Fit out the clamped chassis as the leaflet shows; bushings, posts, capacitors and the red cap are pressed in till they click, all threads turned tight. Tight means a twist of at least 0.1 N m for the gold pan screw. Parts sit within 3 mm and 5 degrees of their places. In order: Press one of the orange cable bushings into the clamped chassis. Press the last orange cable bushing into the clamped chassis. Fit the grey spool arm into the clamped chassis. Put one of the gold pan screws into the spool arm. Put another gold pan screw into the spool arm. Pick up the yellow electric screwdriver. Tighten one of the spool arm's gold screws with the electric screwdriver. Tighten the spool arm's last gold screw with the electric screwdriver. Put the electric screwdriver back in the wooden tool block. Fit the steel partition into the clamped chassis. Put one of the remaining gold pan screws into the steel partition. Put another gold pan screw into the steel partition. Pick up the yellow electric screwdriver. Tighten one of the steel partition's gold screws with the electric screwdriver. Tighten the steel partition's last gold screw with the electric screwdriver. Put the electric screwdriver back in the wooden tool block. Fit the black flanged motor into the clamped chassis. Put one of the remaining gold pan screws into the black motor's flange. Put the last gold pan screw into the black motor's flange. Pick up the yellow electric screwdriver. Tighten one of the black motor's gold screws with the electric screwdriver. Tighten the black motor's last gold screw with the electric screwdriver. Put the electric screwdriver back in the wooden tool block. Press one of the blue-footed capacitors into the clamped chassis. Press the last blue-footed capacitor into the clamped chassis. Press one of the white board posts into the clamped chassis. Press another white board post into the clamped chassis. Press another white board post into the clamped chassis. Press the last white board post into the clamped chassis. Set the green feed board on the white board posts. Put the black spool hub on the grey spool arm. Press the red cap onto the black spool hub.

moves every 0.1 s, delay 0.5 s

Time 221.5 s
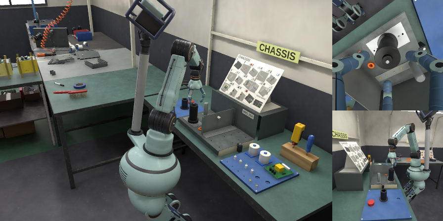C527 R550692667500600500555500583074t500455647i539523647m461522647e523590594

Rt500482503i515509503m485509503
Rt500473502i525514501m475515501
Rt500471499i526515499m474515499
Rt500480497i519511497m482511497
Rt500489497
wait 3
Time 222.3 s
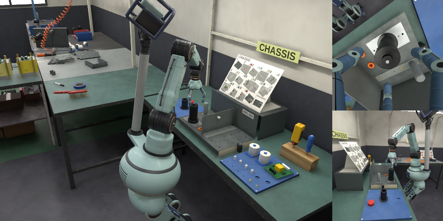C527 R550692667500600500555500583127t500428649i561536649m438536649e523590594

R502501494t500506501i495497500m504497500
R505501486t500513500i489494500m510494500
R510499473t500512500i490494500
R514497461t500509499i491495499m509495499
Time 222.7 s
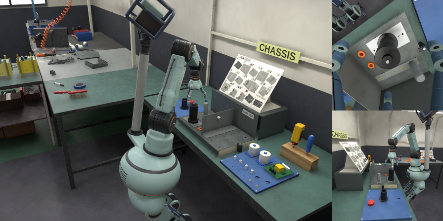C527 R550692667500600500555500583142t500418646i571541647m430541647e523590594

R517495453500499500500t500506500i491494500m509495500
R518494449t500505500i490494500m509494500
R519496448500499500500t500505500i490494500m510494500
R520499449499499500500t500506500i490494500m509494500
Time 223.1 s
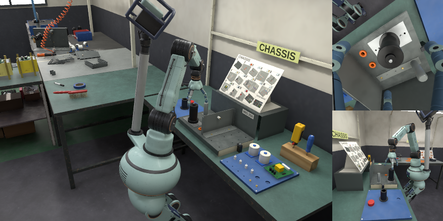C527 R553692661500600500555500583127t500429647i562536647m438536647e523588590

R521502449499499500500t500508500i490494500m510495500
R521504450499498500500t500508500i490494499m510494500
R522507450t500509500i490494495m510494496
R522510451t500509500i489494491m510494492
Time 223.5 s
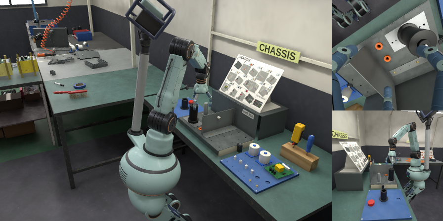C527 R560690639500600501554499584105t500436647i551529647m449529647e520583576

R522513451499499500500t500509500i488493487m511494487
R522514451t500511496i490494490m510494489
R522516451499499499500t500512492i491495495m510494494
R522517452499499499500t500512489i491495499m509495498
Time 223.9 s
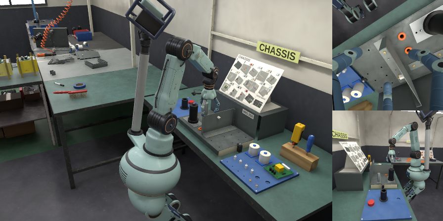C527 R570692617500600501552499585080t500446647i538522645m461523646e517581568

R522517453t500512489i490495499m511494499
R523518452499499500500t500510493i495497499m505497499
R522519452t500507497i496498500m505497500
R522520452499499499500t500505499i498499500
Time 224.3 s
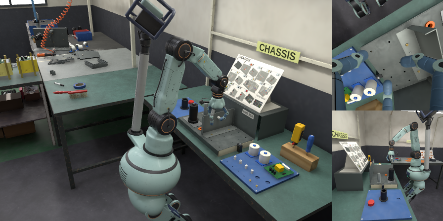C527 R579698595500600501551499586051t500459643i525514633m474515633e518581566

R522520452499499499500t500505500m502499500
R521520453500499500500t500505500
R521520452500498500500t500503500i498499499m503499499
R520520451t500508496i490494493m510494493
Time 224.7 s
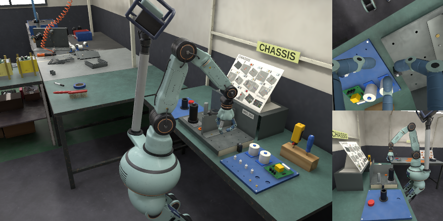C527 R587705577499600501550500587030t500472633i517510632m482510633e526583565

R520520451499499499500t500503499i497498498m503498498
R520521452499499499500t500508496i491495494m508495494
R520522452t500500503i506503504m494503504
R519523454499499500500t500499502i506503504
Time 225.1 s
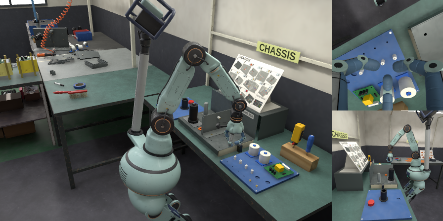C527 R596713556499600501548499587023t500478632i516509633m484509633e539588561

R515525464
R510525476499499499500
R505522489
R502517497
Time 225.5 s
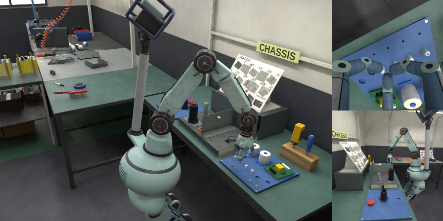C527 R606723532500600501547499588008t500485630i509505628m491505628e552595551

R500509500
hold
hold
R501505500
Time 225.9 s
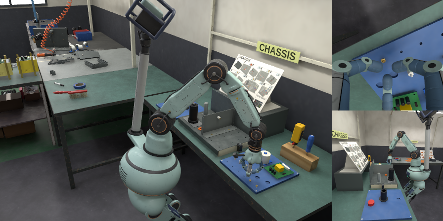C527 R610732521500600501546500589020t500482632i515509632m485508633e560603544

R502510499
R502512499
R502512499
R501510500
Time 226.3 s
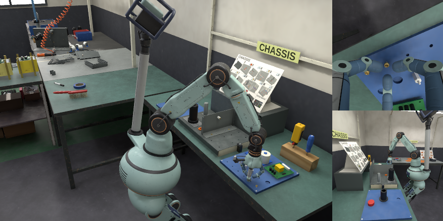C527 R610736521500600500546500589020t500482632i516509633m484509633e562605544

R500507500
hold
hold
Rt500505501i496498501m504498501
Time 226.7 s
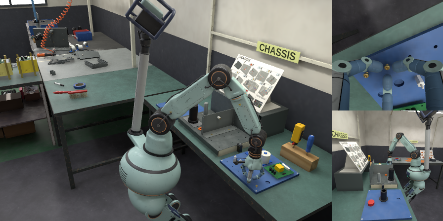C527 R611740520500600500546500589020t500482632i516509633m484509633e565608543

hold
Ri496498500
Rt500504500i496498500m504498500
Rt500504500i496498500m504498500
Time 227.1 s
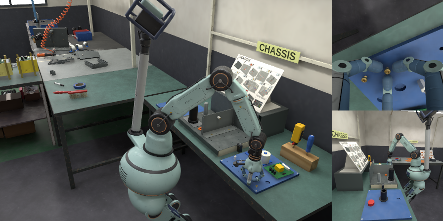C527 R611742520500600500546500589019t500482632i515509632m485508632e565609543

Rt500502500i498499500m502499500
Rt500500499i498499498m502499498
Rt500501498i496498497m504498497
hold
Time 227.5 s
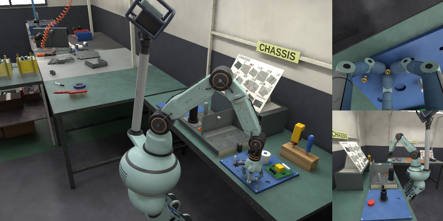C527 R611742520500600500546500589010t500488632i511506632m489506632e565609543

Ri497498498m503498498
hold
hold
R500497500
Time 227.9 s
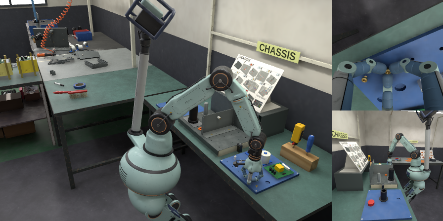C527 R611742520500600500546500589007t500489632i510506632m490506632e565609543

R500492500
R500488500
R499485502
R496479510
R491474520
R486471531499500500500
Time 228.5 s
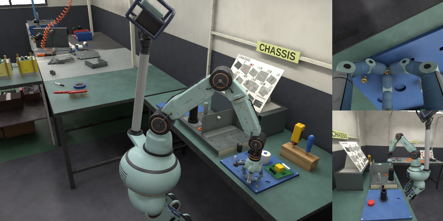C527 R611741520500600500546500589007t500488632i510505631m490505631e565608543

R483471539
R481473544499500500500
R480476545499500500500
R479478546499500500500
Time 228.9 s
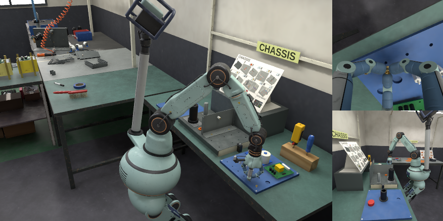C527 R609732525501600500546500589007t500488632i510505631m490505631e559601547

R479480546499500500500
R478481547
R477482548499499500500
R478483549
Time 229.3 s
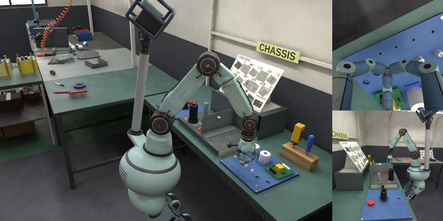C527 R601720543501600498546502589007t500488632i510505631m490505631e545591557

R478484548500500500500
R478484549500500500500
R478485549499500500500
R478486550
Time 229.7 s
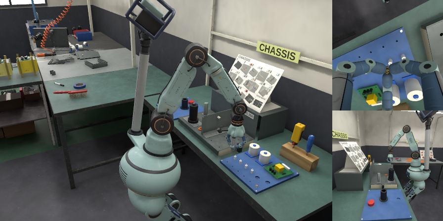C527 R592711564502600495545503589007t500488632i510505631m490505631e531585564

R478486550
R478487549500500500500
R478487550
R478489550499500500500
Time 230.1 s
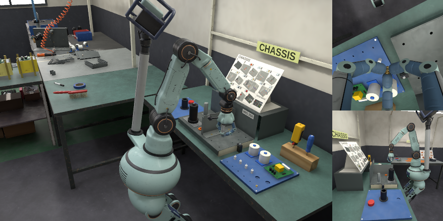C527 R582704585504600493545504589007t500488632i510505631m490505631e521582567

R479489550
R479490551
R478491551500500500500
R478492551499500500500
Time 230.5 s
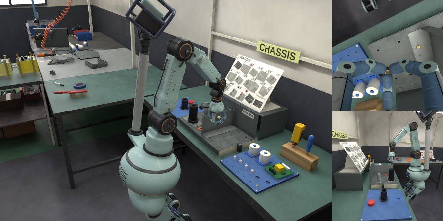C527 R572698606504600492545505589007t500488632i510505631m490505631e517581568

R478494552
R479496551500500500500
R479498552499500500500
R479501552499500500500
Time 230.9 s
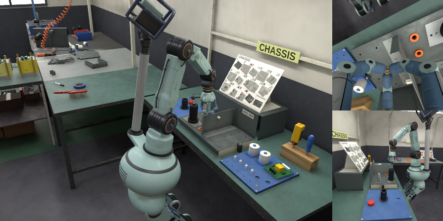C527 R563694628505599491546506589007t500488632i510505631m490505631e519582574

R479505552499500500500
R480511550
R482518548499500499500
R486529542
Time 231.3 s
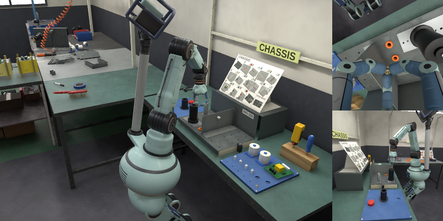C527 R553691650506599489546508589007t500488632i510505631m490505631e521586587

R489539535499499499500
R495546523
R500550512500500500500
R503547503
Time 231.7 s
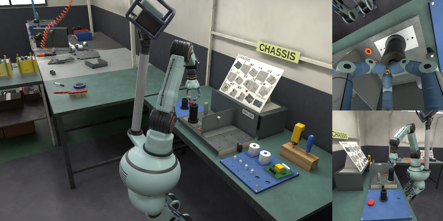C527 R544696672507599486546509588007t500488632i510505631m490505631e521595605

R504538497
R503527496
R502518497
R501509498
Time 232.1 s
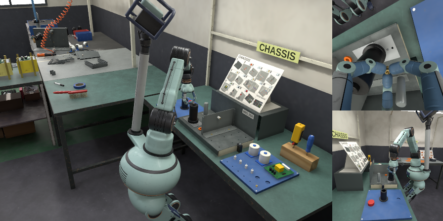C527 R541712683508598484545511588007t500488632i510505631m490505631e522608620

R500503499m502498499
hold
hold
R500501499
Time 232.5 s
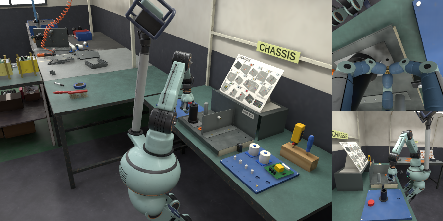C527 R542727682507599485546510588007t500488632i510505631m490505631e524613624

R501503498
R501504498
R500505498
R500504499
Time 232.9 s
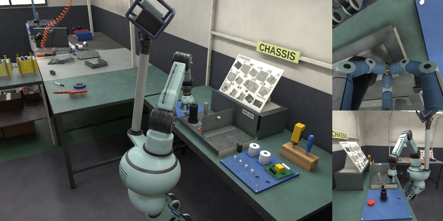C527 R542729682507599485546510588007t500488632i510505631m490505632e524613624

R500502500
R500501500
hold
hold
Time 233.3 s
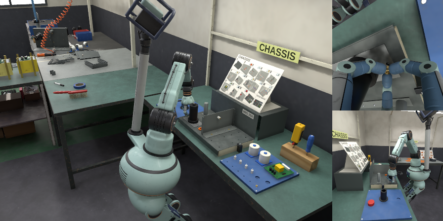C527 R543730681507599485546510588007t500488632i510505631m489505632e525614625

hold
R500501500
R500502500
R500503500
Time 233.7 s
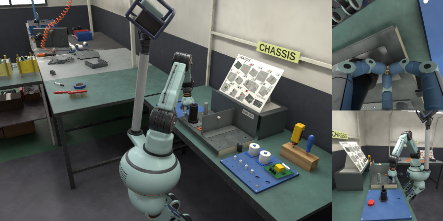C527 R543731681507599485546510588007t500488632i510505631m489505632e525614625

R500503500i498498499m503499498
R501504500
R501504500
R500502499
R500501498
hold
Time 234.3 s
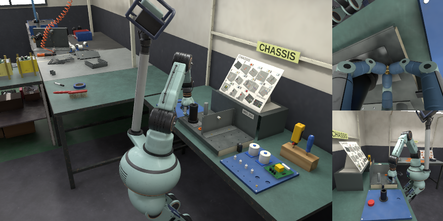C527 R543732681507599485546510588007t500488632i510505632m490505632e525615625

R501500498
hold
Ri498500500m502498499
Rt500501500i499500500m501499500
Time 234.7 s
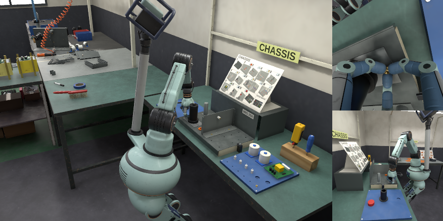C527 R543733681507599485546510588007t500488632i510504631m490506632e525615625

Rt500499500i501500500m499500500
Rt500497500i501501500m498501500
R500501499
hold
R500500500
R500497501i501500500
R500494501
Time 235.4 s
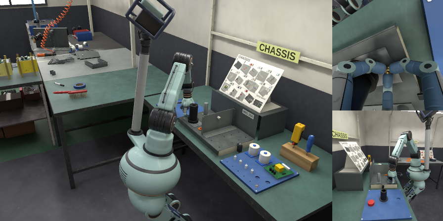C527 R543733681507599485546510588010t500487632i511506631m489506632e525615625

R499492502i500499500
R499492502i500500501
R499495502i501501501m499500500
R500498501t500500501
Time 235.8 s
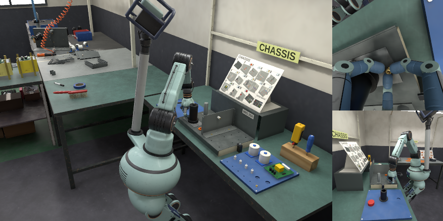C527 R543732681507599485546510588012t500486632i512506632m488507632e525614625

hold
hold
hold
R499494500
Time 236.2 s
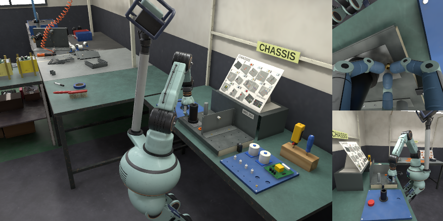C527 R543729681507599485546510588013t500485632i512506632m488507632e525613624

R499487502t500497500i503502500m497502500
R498478503
R497471503500498500500t500497500i502502500
R495461500500496500500
R495453494501494500500
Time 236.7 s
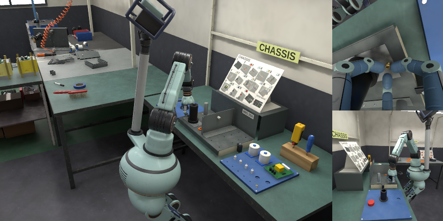C527 R542728682507599485546510588014t500485633i513507632m487507632e524613624

R497451484501492501500
R501455473501490501500
R507465462501490501500
R512475453501490501500
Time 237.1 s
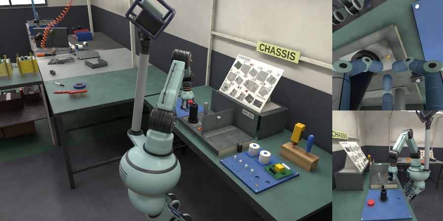C527 R541716682508599485543510590020t500482633i515509632m484509632e522607619

R515485449501491501500
R516493448500492501500
R518499448500493501500
R519503447500493501500
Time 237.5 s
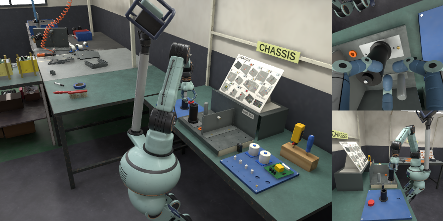C527 R542696669509599490528508596020t500482633i515509632m484509632e520594603

R519506448500494501500
R520508448500495501500
R520509450500495501500
R521511450500495501500
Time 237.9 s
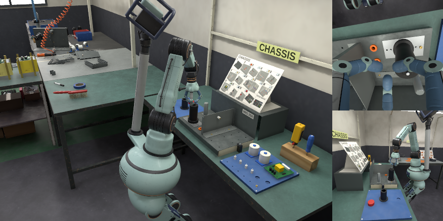C527 R549693649509599492518506598020t500482633i515509632m484509632e519585584

R521512450500495501500
R521512451500495500500
R521513452500495500500
R522514451500496500500
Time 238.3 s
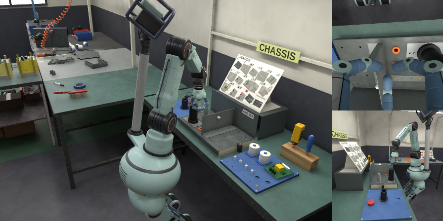C527 R559697623507600494508505600020t500482633i515509632m484509632e516581571

R523515451500496501500
R523515452500495501500
R523515452500495500500
R523514452500496500500
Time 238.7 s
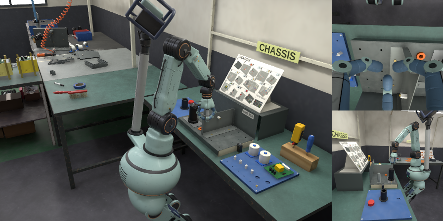C527 R568702602506600496500504600020t500482633i515509632m484509632e514580566

R524515451500496500500
R525515451500495500500
R525515452499495501500
R525515452499495501500
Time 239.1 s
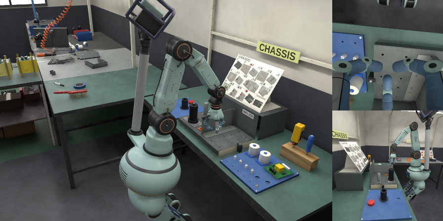C527 R577709581505600498493503600020t500482633i515509632m484509632e518581566

R526515452500495500500
R527515452500495500500
R527515452500495501500
R527515453500495501500
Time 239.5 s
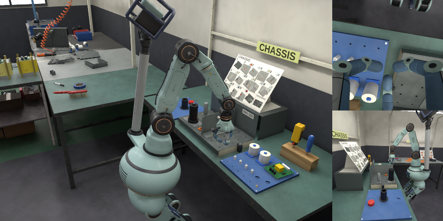C527 R587715559503600498485502599020t500482633i515509632m484509632e529584564

R528514452500494500500
R528514453499494501500
R529514454499494501500
R528515459500493501500
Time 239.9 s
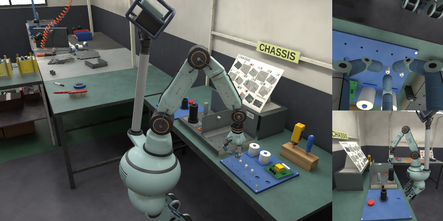C527 R598721538502600500478501598020t500482633i515509632m484509632e543590556

R522516469500494500500
R515518480500496500500
R508517491
R503515497
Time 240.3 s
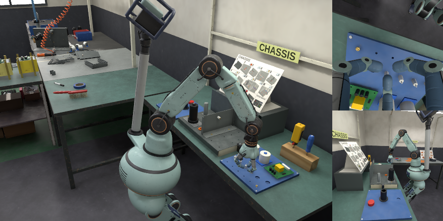C527 R610727518500600500469500595020t500482633i515509632m484509632e556599546

R500509500
hold
hold
hold
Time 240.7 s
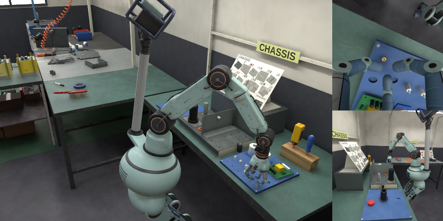C527 R616734511499600501464499593020t500482633i515509632m484509632e564608539

R501504500
R502509499
R502513498
R501513498
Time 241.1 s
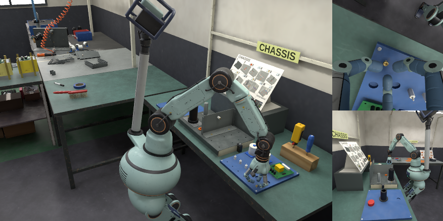C527 R616736511500600500464499593020t500482633i515509632m484509632e565609538

R501510499
R501506500
R500503501
hold
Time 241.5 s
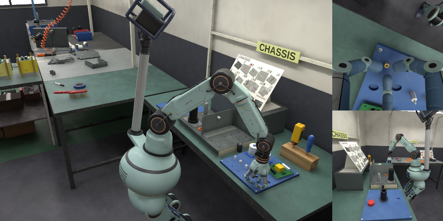C527 R616740510499600500464499593020t500482633i515509632m484509632e566611537

Rm500500501
Rt500505501i496498501m504498501
hold
hold
